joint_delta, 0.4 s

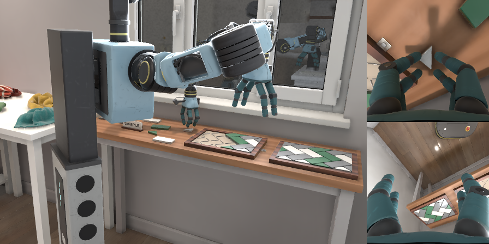R joints -10 106 29 126 113 -95 -48, 353 -312 275, 0 0 -100, 0 100 0, 112, tips 19 -66 131, 19 66 131, -19 66 131, -19 -66 131. L joints 87 51 -105 88 -92 73 122, 512 278 44, 0 0 -100, 9 100 0, 21, tips 19 19 131, 19 -19 131, -19 -18 131, -19 19 131. Torso joints 688. Base. Camera -346 -1018 506, 51 81 -28, 85 -53 3

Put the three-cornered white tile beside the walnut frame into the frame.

Rt500500500i500500500m500500500r500500500 L477493495485488470502501t500500500i500500500m500500500r500500500
